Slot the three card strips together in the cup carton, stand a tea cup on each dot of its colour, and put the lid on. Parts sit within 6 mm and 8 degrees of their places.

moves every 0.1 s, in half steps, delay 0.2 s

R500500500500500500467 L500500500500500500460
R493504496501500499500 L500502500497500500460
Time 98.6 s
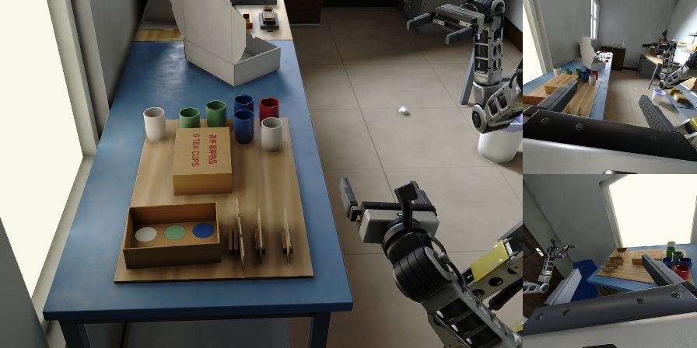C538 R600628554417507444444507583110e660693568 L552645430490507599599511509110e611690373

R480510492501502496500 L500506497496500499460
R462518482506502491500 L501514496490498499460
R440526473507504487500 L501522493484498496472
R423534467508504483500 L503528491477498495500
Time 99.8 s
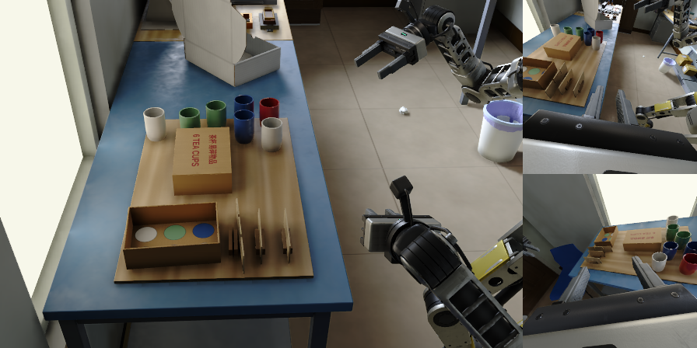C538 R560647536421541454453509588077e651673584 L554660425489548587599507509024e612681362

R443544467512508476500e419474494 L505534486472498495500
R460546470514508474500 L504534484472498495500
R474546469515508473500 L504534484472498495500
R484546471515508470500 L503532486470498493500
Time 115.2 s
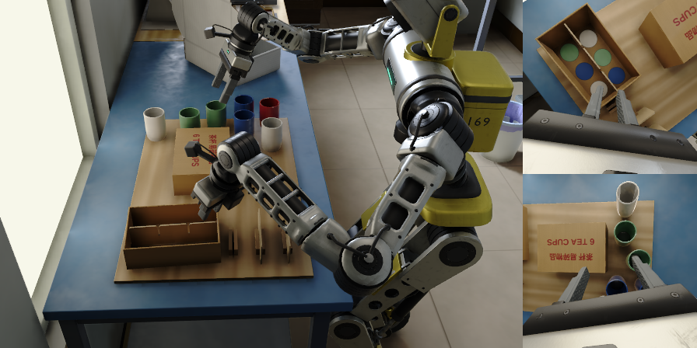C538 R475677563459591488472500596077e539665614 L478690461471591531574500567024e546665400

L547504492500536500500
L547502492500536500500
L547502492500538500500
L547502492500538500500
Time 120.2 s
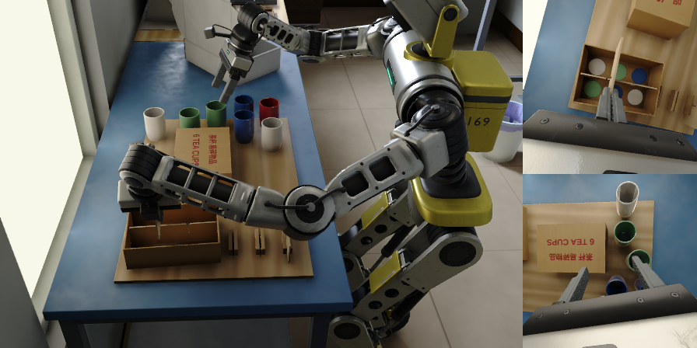C538 R475677563459591488472499596077e539665614 L449689455496591542599499510002e520655423

hold
L500504500
L501506499
L501510499
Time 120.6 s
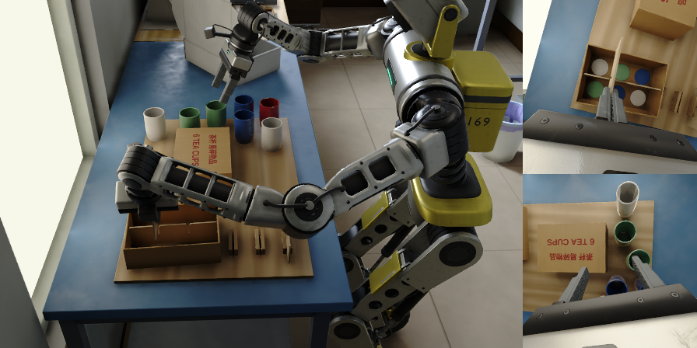C538 R475677563459591488472500596077e539665614 L448689455495591542599500511001e521655423

L501514496
L501520499
L501526499
L500532500
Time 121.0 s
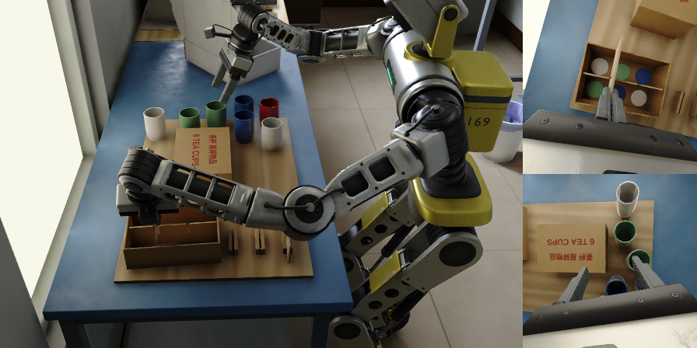C538 R475677563459591488472500596077e539665614 L449692455495591542599500511001e522656422

L500534500
L500542497
L500546497
L501544499
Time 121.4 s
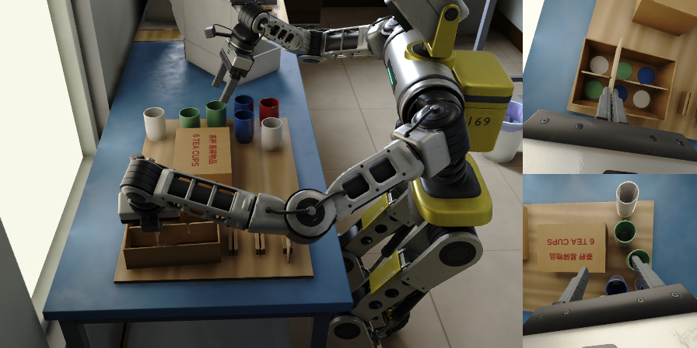C538 R475677563459591488472500596077e539665614 L449697455495590543599501511001e522659423

L501540499
L501536499
L501530499497500497500
L501524499
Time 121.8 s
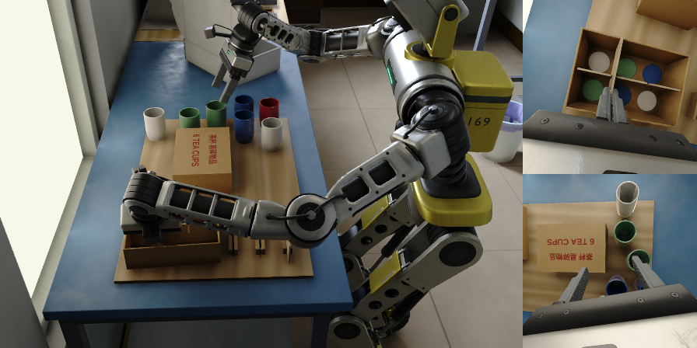C538 R475677563459591488472500596077e539665614 L449704455494590543599501511001e523661423

L501520499
hold
hold
L501516499
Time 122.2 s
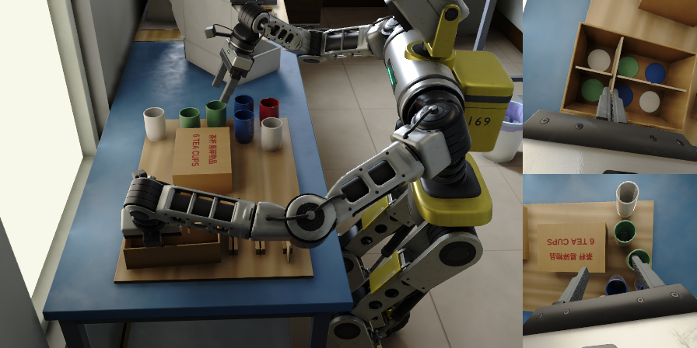C538 R475677563459591488472500596077e539665614 L449705455495590543599501511001e523661424

L501512499
L501506499
L501502499499500499522
hold
L500502500
hold
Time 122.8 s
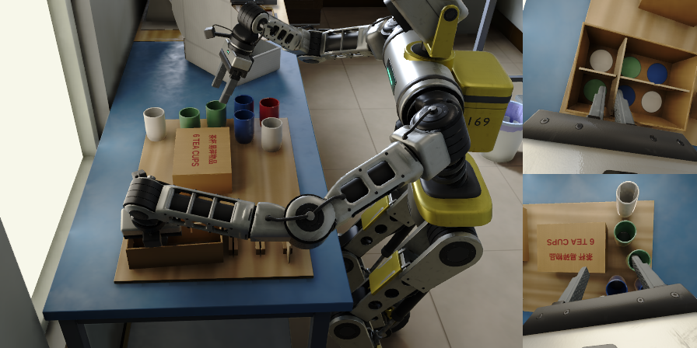C538 R475677563459591488472500596077e539665614 L449705455495590543599500511023e523661423

L500500500
L500490500
L500476500
L501452501
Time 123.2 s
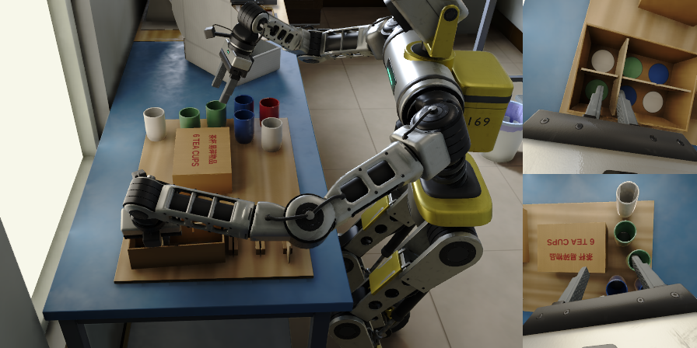C538 R474677563459591488472500596077e539665614 L449705455496590542599500511023e523661423

L507434501e498486493
L530436507500502500500
L554452513
L580474518500504500500
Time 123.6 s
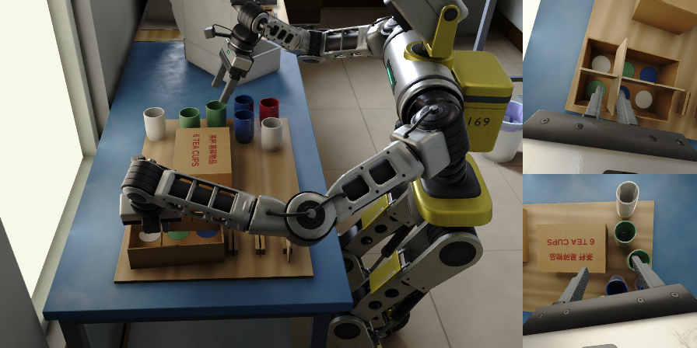C538 R474677563459591488472500596077e539665614 L451693455495591542599500511023e523659421

L598492522
L609504525
L614506526501502499500
L612504528501504499500
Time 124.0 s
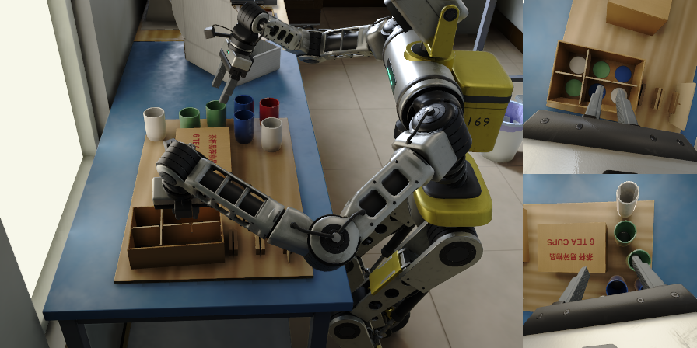C538 R475677563459591488471500596077e539665614 L471690460495591542600501509023e535664409

L611504526
L611504526
L611504526500504497500
L605504527
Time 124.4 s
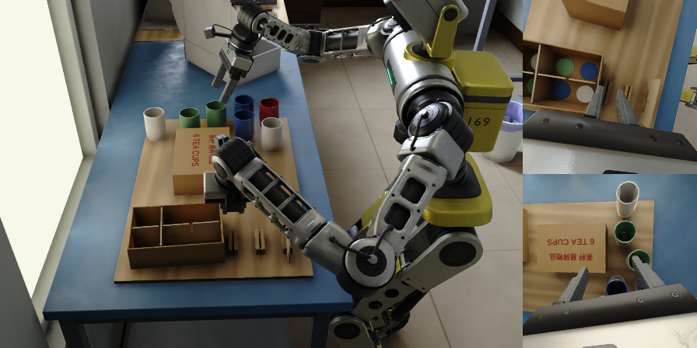C538 R475677563459591488471500596077e539665614 L494690465496591542600501508023e548665398

L597504524
L577504519501502499500
L550502512
L524502507
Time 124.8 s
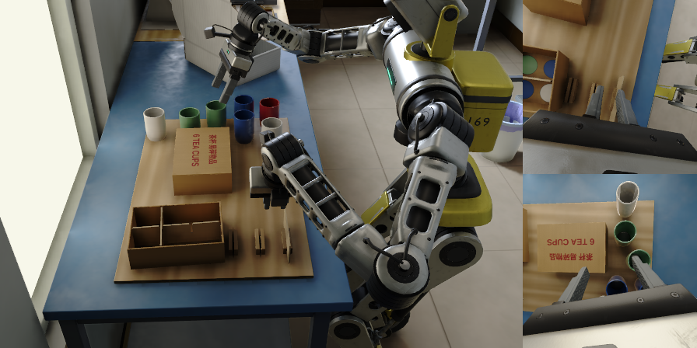C538 R475677563459591488472500596077e539665614 L514691470497591542600501506023e558661392

hold
L500500500
hold
hold
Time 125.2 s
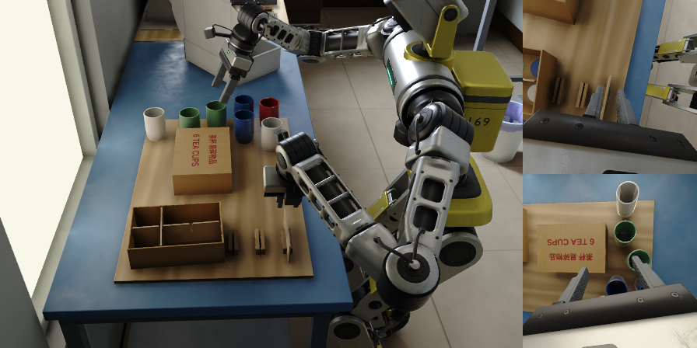C538 R475677563459591488472500596077e539665614 L517691470498591542600500505023e559661391

hold
L500510500
L500522500
L500540500
L499554501
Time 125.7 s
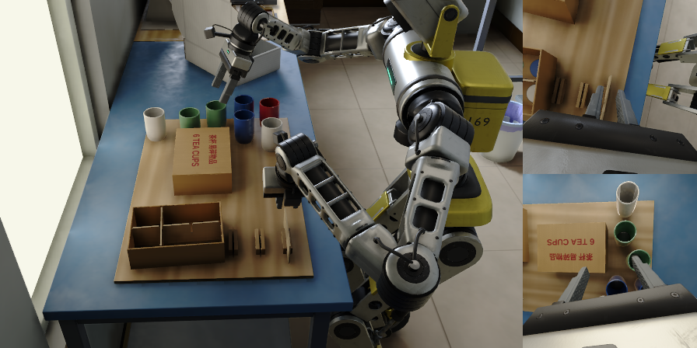C538 R475677563459591488472500596077e539665614 L517693470498591542600500505023e560661391

L500554500
L500546500
L500530500
L500516500
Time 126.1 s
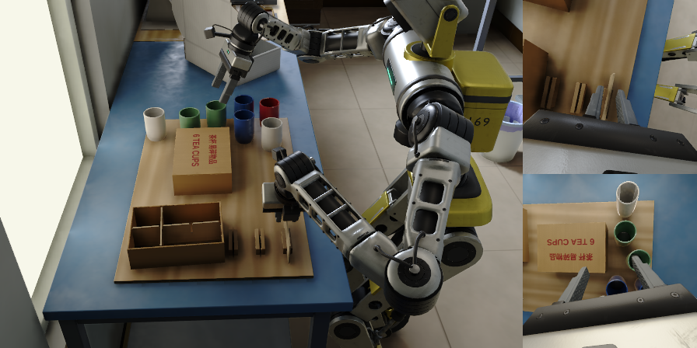C538 R475677563459591488472500596077e539665614 L517704470498591542600500505023e562664391

L500506500
hold
L500500500
L500500500500500500476
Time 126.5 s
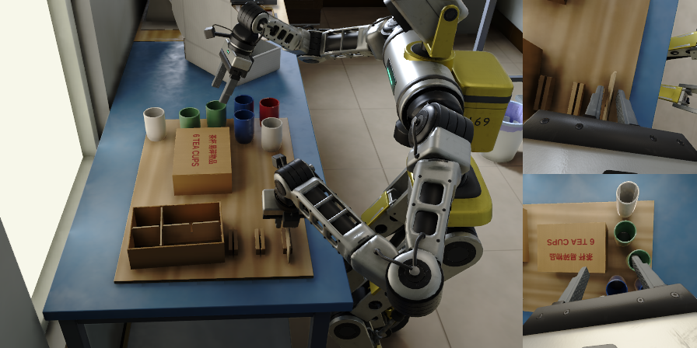C538 R475677563459591488472500596077e539665614 L517706471498591542600500505023e563664392

hold
hold
hold
L500498500
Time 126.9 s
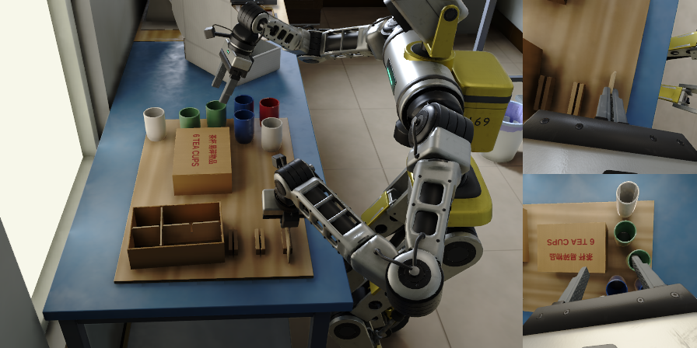C538 R475677563459591488472500596077e539665614 L517706471498591542600500505001e563664392

L500490500
L500478500
L500454500
L497434500
L484428499
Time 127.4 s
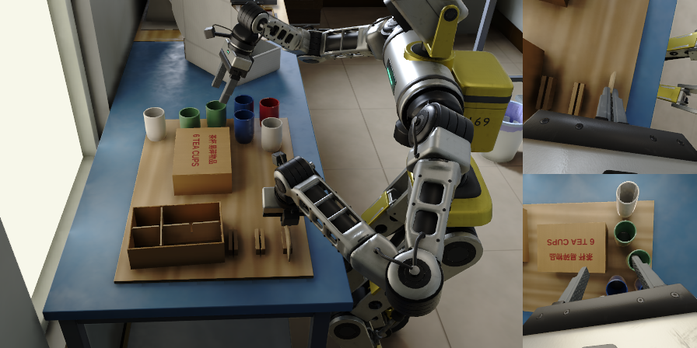C538 R475677563459591488472500596077e539665614 L517703471498591542600500505001e562663391

R501500501500500500494 L463434501
R504504510 L434458500501498499500
R512510520501498499500 L408480500500496500500
R520520536500496497500 L394494500500496500500
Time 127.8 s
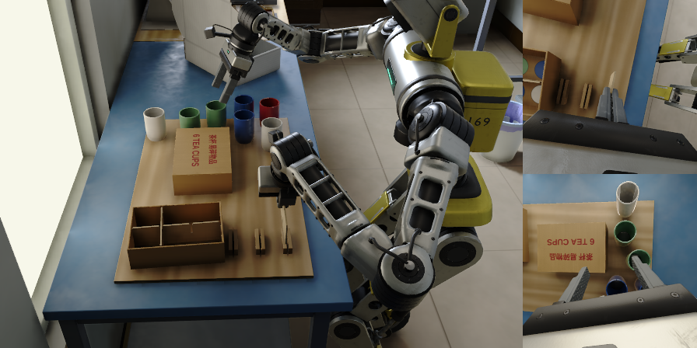C538 R475677563459591488472500596071e540665614 L511688471498591542600500505001e553663395

R529528553501496496500 L390498502501496501500
R538534564501496496500 L388502500
R541536570501496493500 L390502499499496501500
R539534566501496493500 L392506499499496501500
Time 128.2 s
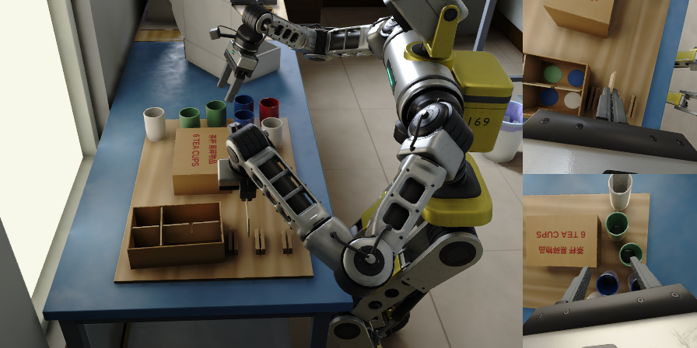C538 R480681572461592488469499595071e549666623 L489687471497590543600499508001e539666405

R535530559501496496500 L400510500499496501500
R525522543500496497500 L424512498
R516514529500498497500 L450510499
R507508513 L475508498500498503500
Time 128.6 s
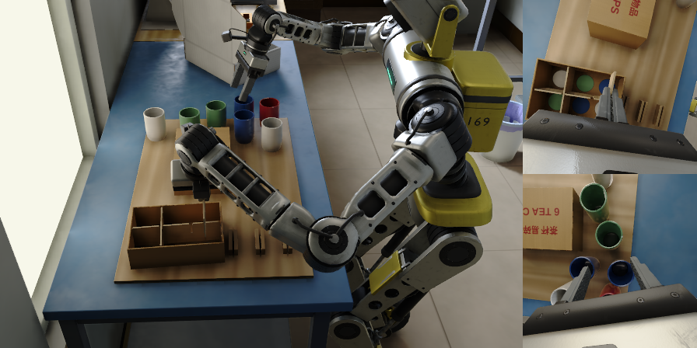C538 R488688585465593488466500594071e562664631 L468688471497590542599499510001e528663416

hold
hold
hold
L503502500
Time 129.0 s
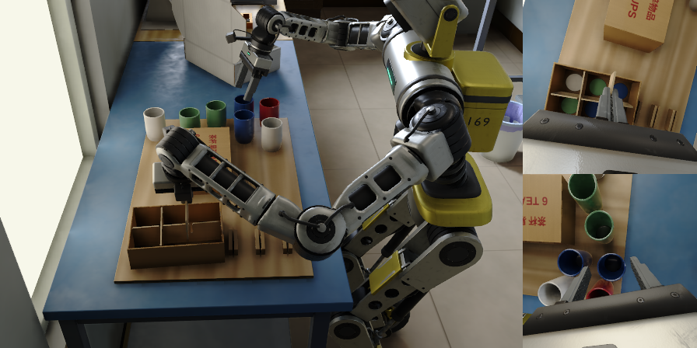C538 R489690588466593487466500594071e564664632 L463689471496590542599500511001e527663418

L506502500
L506506500
L506510500
L504518501
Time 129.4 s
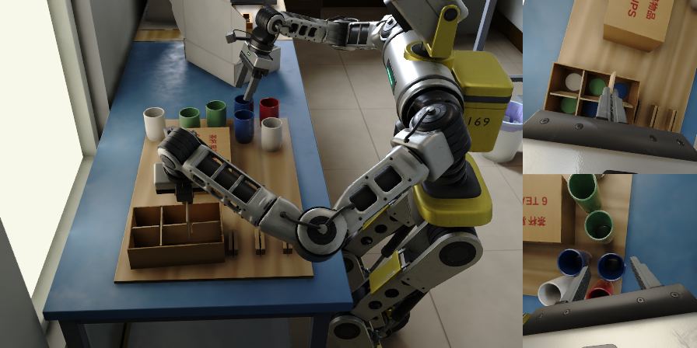C538 R489690588466593488466500594071e564664632 L464690470495590542599500511001e528663417

L503524500
L500530500
L500534500
R500500500 L500542500
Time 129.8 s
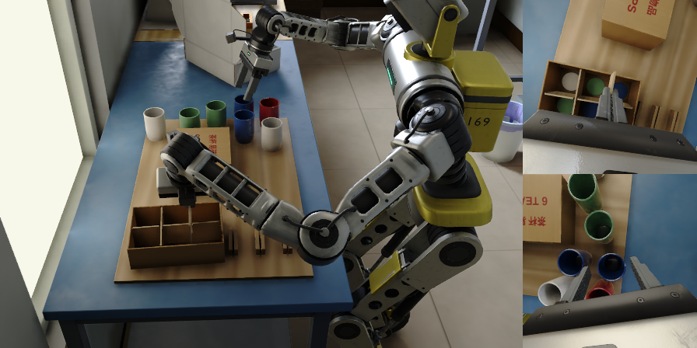C538 R489690588466593488466500594071e564664632 L464694471495590543599500511001e529665417

L499548499
L501546499
L500540500
L501536499
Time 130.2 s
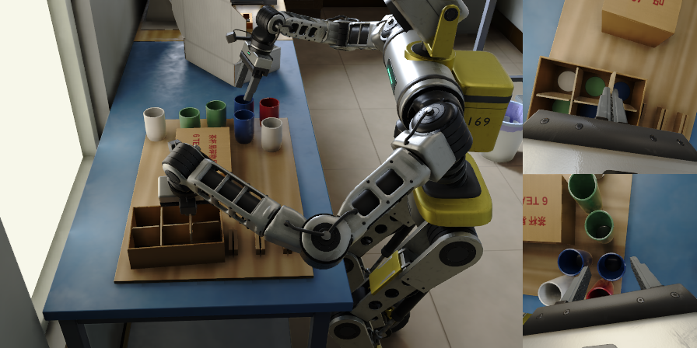C538 R489690588466593488466500594071e564664632 L464700471495590542599500511001e530668417

L500532500
L501526499
L501522499e506514506
hold
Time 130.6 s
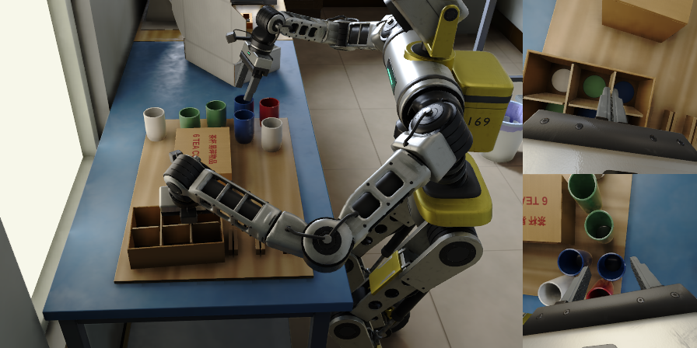C538 R489690588466593488466500594071e564664632 L464705471495590542599500511001e531669417

hold
hold
R499512499 L501518499
R500524500 L501514499
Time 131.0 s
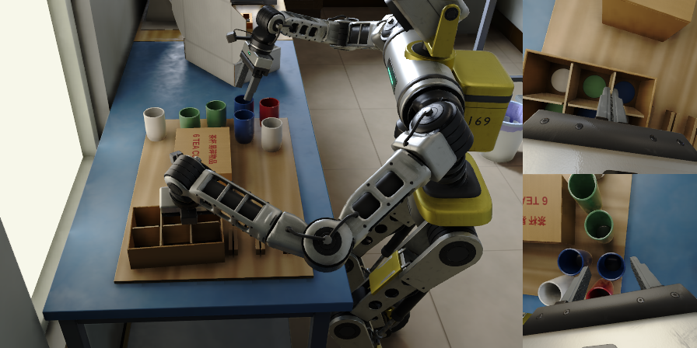C538 R489690588466593487466500594071e564664632 L464705471495591542599501511001e531670418

R500536500 L501510499
R499538499 L501506499
R499532499 L501504499
R500518500 L501502499
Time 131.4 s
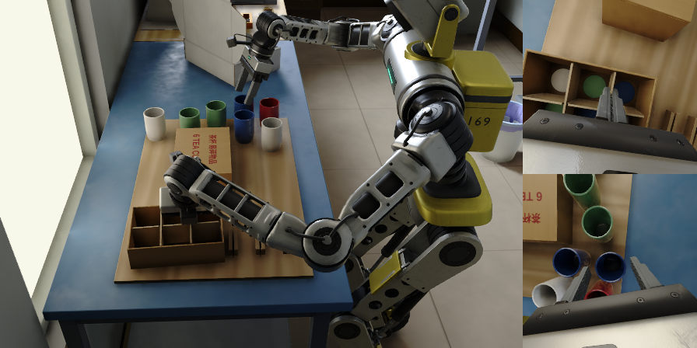C538 R489695588466593488466500594071e566665632 L464705471495591542599501511001e531670418

R500508500
hold
L500502500
R500500500500500500481 L500502500500498500522
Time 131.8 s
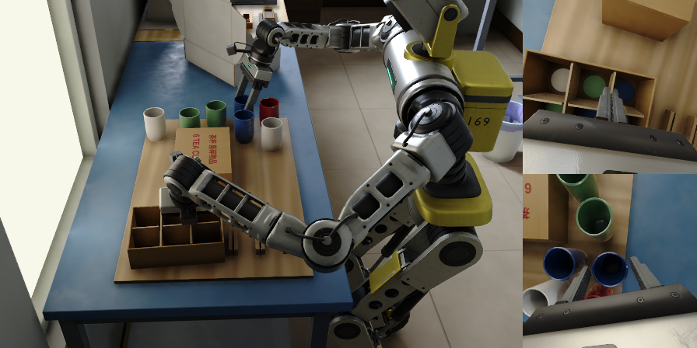C538 R489699588466593488466500594071e567666632 L464705471495591542599500511001e531670417

hold
hold
hold
R500498500 L501498501
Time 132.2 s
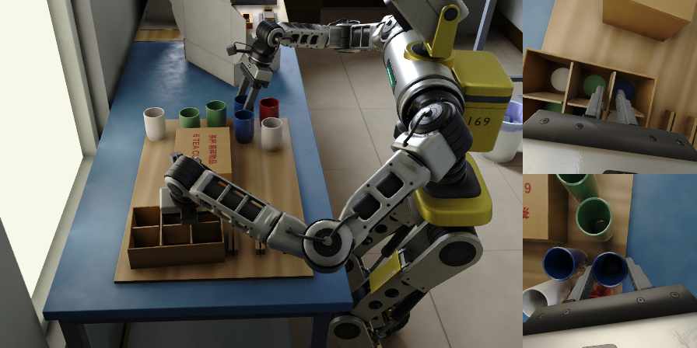C538 R489699588466593488466500594055e567666632 L464705470495591542599500512023e531670417

R500488500 L501490501
R500472500500498500500 L500478500
R500446500500494500500 L499454499500494500500
R500424497500492500500 L498436493500488500500
R498412490500490500500 L501432476500480500500
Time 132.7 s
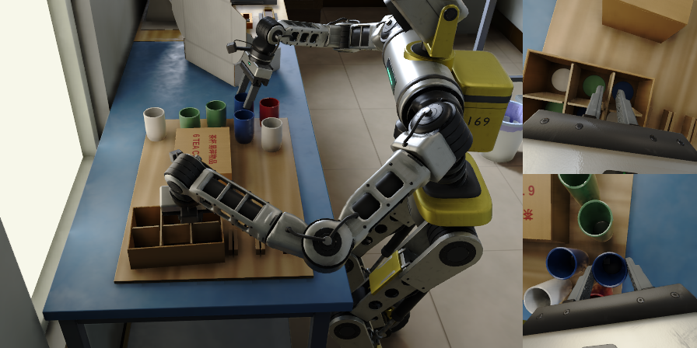C538 R489695588466593487465500594055e565664632 L465702471495591542599500512023e531668417

R497416477500488500500 L505438455500474500540
R494438455500488500500 L510454429500470500540
R490464429500488500500e440488470 L513468409500470500540
R487484407500488500500e436488463 L515478398501470499514
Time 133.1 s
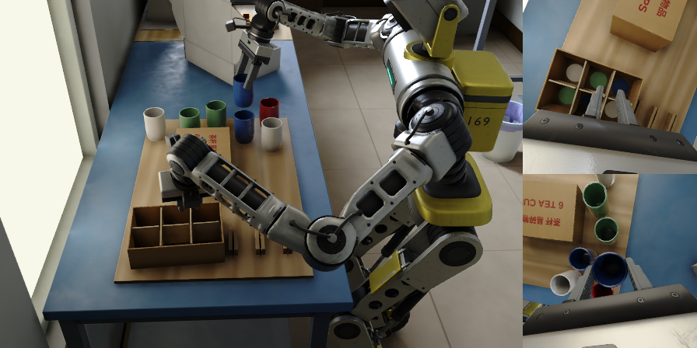C538 R489677585467593485458500591055e556661630 L465688464488591541596501528047e533663410

R484494396500488500500e433488454 L517480396501470499500
R483500391500488500500e434492447 L517480396500470500500
R484500393500488500500 L517480396500468500500
R485500391499488501500 L517480396500468500500
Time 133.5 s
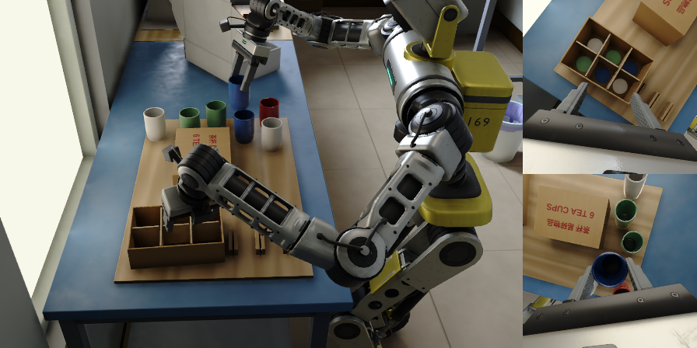C538 R486674565469594482450500586055e542658620 L468683442479590537587500549077e545659399

R485500391499486501500e442490433 L515480395499470499500
R484500393499486501500e447478434 L515480395500470500500
R484500393500488500500e451480427 L517482396500470500500
R484498393500488500500 L517480399500470500500
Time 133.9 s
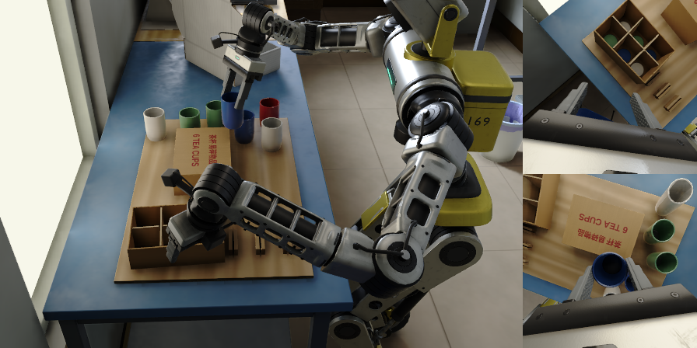C538 R483674542471593479442500581055e529656606 L472679420471591531574500567077e555654391

R484500393499488501500 L514482408500474500500
R484500393499488501500 L510488432499480499500
R484500393499488501500 L506492456499488499500
R487500393500488500500 L504496479500494500500
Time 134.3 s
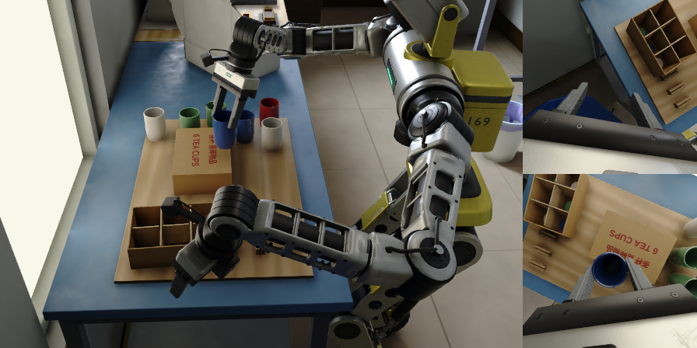C538 R479674519473593477435500576055e521653588 L475675400465590525559500581077e563648387

R487500393500488500500
R484498393499486501500
R483500394499488501500
R484502398499488501500
